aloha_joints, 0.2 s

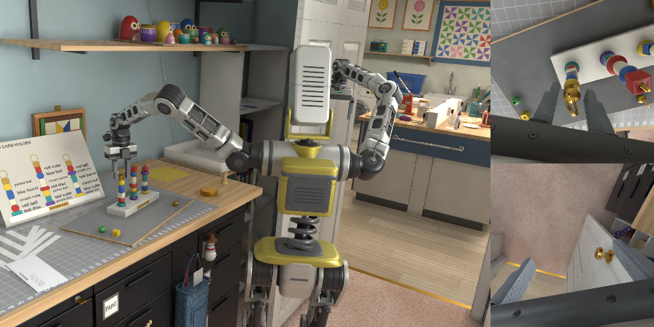R joints 144 20 -127 64 -41 102 -148, 471 -172 394, 0 0 -100, 0 100 0, 110. L joints 13 131 -62 83 142 -64 171, 180 664 159, -1 0 -100, 64 -77 0, 35. Torso joints 423. Base. Camera -1425 215 719, 96 -1 -29, 1 -100 7
[0.235, 2.288, -1.084, 1.442, 2.477, -1.109, 2.981, 0.32, 2.509, 0.352, -2.220, 1.117, -0.712, 1.781, -2.579, 1.00, 0.423, 0.000, 0.000, 0.000]

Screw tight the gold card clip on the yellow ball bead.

[0.236, 2.288, -1.084, 1.442, 2.478, -1.109, 2.991, 0.32, 2.509, 0.352, -2.220, 1.116, -0.712, 1.782, -2.579, 1.00, 0.423, 0.000, 0.000, 0.000]
